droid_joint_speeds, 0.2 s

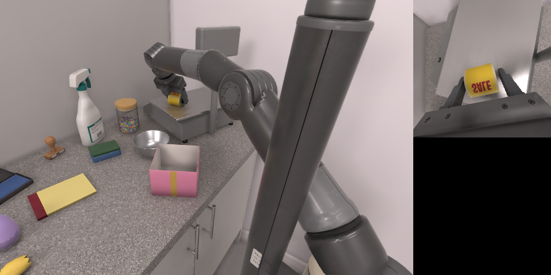R joints -76 51 9 46 -37 72 71, 306 773 1047, 51 16 -85, 30 -95 0, 72. Camera -284 91 1414, 64 56 -52, 67 -74 5

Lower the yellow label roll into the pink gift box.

[-0.01, -0.02, 0.00, 0.00, 0.00, 0.03, 0.00, 0.22]
